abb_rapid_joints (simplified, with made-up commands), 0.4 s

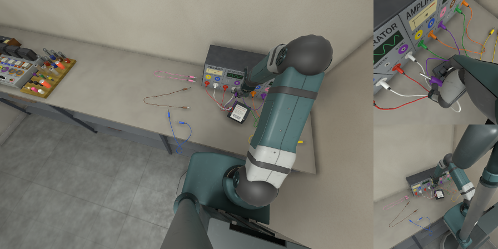R joints -1 45 105 17 91, 607 42 1012, 18 60 -77, 15 -80 -59, 1, tips 17 35 105, 18 58 108, 6 45 62. Torso joints 827. Base. Camera -3 189 1756, 40 11 -91, 26 -96 0
MoveAbsJ [-0.9,45.0,104.6,16.9,90.6], v10, fine, tool0;
g_MoveTo 1.3;
Set_thumb [16.7,34.9,105.3];
Set_index [18.3,57.8,107.6];
Set_middle [6.2,44.6,62.4];
Set_torso [827.1];
Set_base [0.0,0.0,0.0];

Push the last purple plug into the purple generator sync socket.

MoveAbsJ [-0.3,57.3,84.4,31.1,105.3], v300, fine, tool0;
g_MoveTo 0.0;
Set_thumb [17.9,49.8,97.3];
Set_index [22.3,40.8,96.6];
Set_middle [6.2,44.7,62.3];
